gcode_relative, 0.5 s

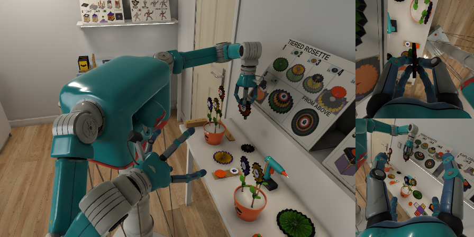R 350 -295 576, 26 96 -7, 89 -26 -37, 126, tips 0 -73 123, 72 0 123, 0 72 123, -72 0 123. L 434 242 464, 6 -9 -99, 6 -99 9, 12, tips 0 12 122, 13 0 122, 0 -13 123, -12 0 123. Base. Camera 518 -724 953, -32 79 -52, 93 38 1

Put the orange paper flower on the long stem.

T1 G91 G1 X0.3 Y0.0 Z-0.1
T2 G91 G1 X60.4 Y-93.7 Z-34.4 A1.6 B2.5 C-6.3 S0.0
